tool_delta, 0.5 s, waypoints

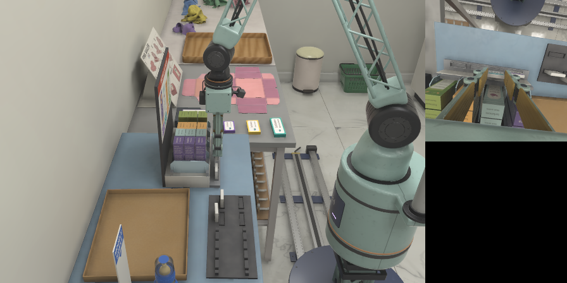R 20 825 1183, 0 100 0, -2 0 -100, 47. Camera 914, 0 56 83, 100 0 0

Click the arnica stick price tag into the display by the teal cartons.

R500500527499500499492
